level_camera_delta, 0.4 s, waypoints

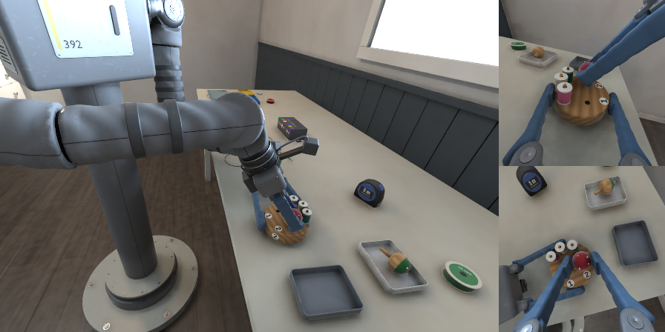R 121 346 362, 52 85 6, 12 0 -99, 37. L 118 390 398, 35 31 -88, -93 0 -37, 108. Camera 415, 4 53 85, 100 -8 0

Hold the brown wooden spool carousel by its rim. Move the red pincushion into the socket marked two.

R500520500500500500489 L500508501501500500489
